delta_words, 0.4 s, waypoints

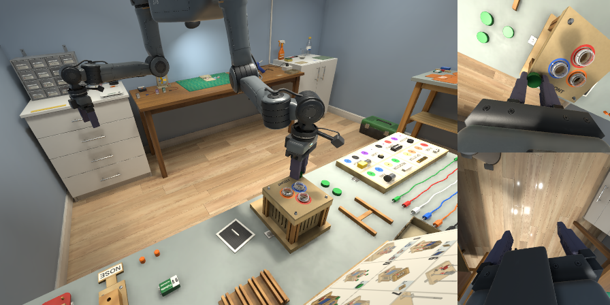R -650 392 912, 0 100 0, -76 0 65, 94. L 190 426 530, 0 100 0, -67 0 -74, 28. Base. Camera 565, -3 54 84, 100 5 0

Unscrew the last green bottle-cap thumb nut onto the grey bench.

R right 0 L right 0 ccw 11 open 13 B500500500
